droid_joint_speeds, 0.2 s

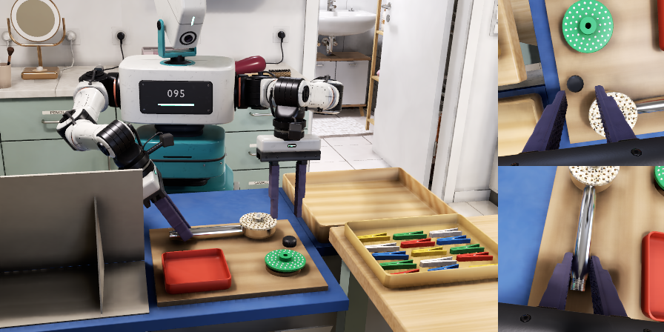R joints 83 0 -55 37 -93 91 -65, 595 51 35, -9 52 -85, 99 17 0, 25. L joints 101 32 -85 59 -90 99 37, 609 271 89, 10 0 -100, 17 -99 2, 42. Torso joints 194. Base. Camera 1777 137 634, -93 4 -35, 4 100 2

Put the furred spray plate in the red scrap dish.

[0.00, 0.00, 0.00, 0.00, 0.00, 0.00, 0.00, 1.00, -0.05, 0.49, 0.10, 1.09, -0.13, -0.40, 0.11, 0.67, 0.000, 0.000, 0.000, 0.00]
